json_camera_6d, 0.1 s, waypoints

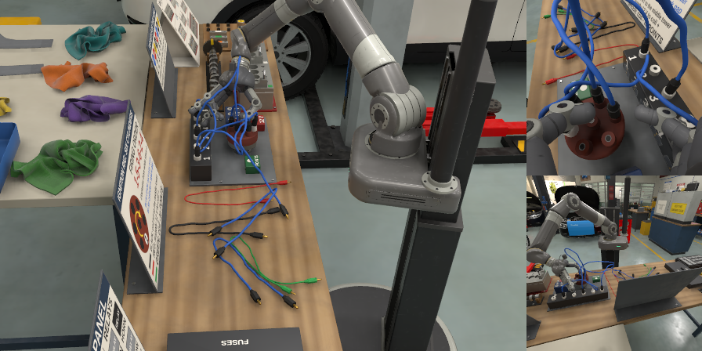R -100 -176 1996, -13 95 -29, -97 -7 22, 47, tips 0 -35 157, 30 122 159, 0 35 162, -30 97 176. Base. Camera 1171, 3 -80 -60
{"arm": {"position": [-0.100, -0.176, 1.996], "rotation": [-0.188, -0.312, -0.931, -0.973, -0.071, 0.220], "gripper": 0.047, "thumb": [0.000, -0.035, 0.157], "index": [0.030, 0.122, 0.159], "middle": [0.000, 0.035, 0.162], "ring": [-0.030, 0.097, 0.176]}, "base": [0.000, 0.000, 0.000]}

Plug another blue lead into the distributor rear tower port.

{"arm": {"position": [-0.095, -0.228, 1.996], "rotation": [-0.161, -0.311, -0.937, -0.975, -0.099, 0.200], "gripper": 0.066, "thumb": [0.000, -0.053, 0.160], "index": [0.030, 0.125, 0.156], "middle": [0.000, 0.036, 0.161], "ring": [-0.030, 0.141, 0.139]}, "base": [0.000, 0.000, 0.000]}
